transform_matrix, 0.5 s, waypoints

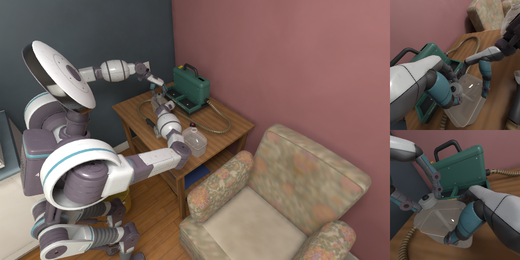R 744 476 811, -1 79 -61, 100 1 0, 93, tips 22 1 154, 30 117 157, 6 111 155. L 742 525 903, 0 0 -100, -86 52 0, 37, tips 22 -27 153, 31 -83 154, 6 -85 154. Base. Camera 119 -726 1797, 45 57 -68, 79 -62 0
right matrix: -0.001 1.000 -0.007 0.744 0.611 0.006 0.791 0.476 0.791 -0.003 -0.611 0.811; gripper: 0.093; thumb: 0.022 0.001 0.154; index: 0.030 0.117 0.157; middle: 0.006 0.111 0.155
left matrix: -0.518 -0.855 0.000 0.742 -0.855 0.518 0.000 0.525 0.000 0.000 -1.000 0.903; gripper: 0.037; thumb: 0.022 -0.027 0.153; index: 0.031 -0.083 0.154; middle: 0.006 -0.085 0.154
base: 0.000 0.000 0.000

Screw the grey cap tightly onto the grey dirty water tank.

right matrix: 0.001 1.000 -0.011 0.744 0.612 0.009 0.791 0.476 0.791 -0.007 -0.611 0.809; gripper: 0.078; thumb: 0.022 0.035 0.154; index: 0.029 0.103 0.159; middle: 0.006 0.096 0.153
left matrix: -0.982 -0.189 -0.007 0.740 -0.189 0.982 -0.005 0.526 0.008 -0.003 -1.000 0.902; gripper: 0.022; thumb: 0.024 -0.064 0.142; index: 0.029 -0.060 0.146; middle: 0.007 -0.072 0.150
